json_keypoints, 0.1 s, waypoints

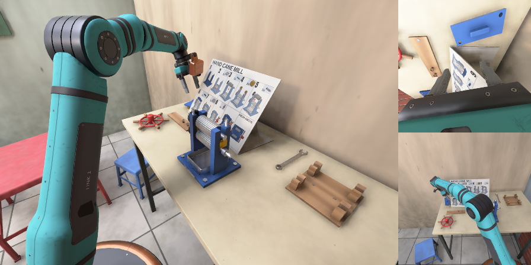R 860 220 126, 1 -36 -93, 99 -12 6, 69. Camera 134 -351 448, 68 50 -54, 58 -81 -1
{"arm": {"points": [858.8, 263.2, 238.0, 815.7, 224.9, 123.7, 904.3, 214.2, 128.8]}}

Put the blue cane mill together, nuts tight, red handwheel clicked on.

{"arm": {"points": [895.1, 284.2, 213.7, 848.7, 244.4, 101.1, 937.6, 234.6, 103.5]}}
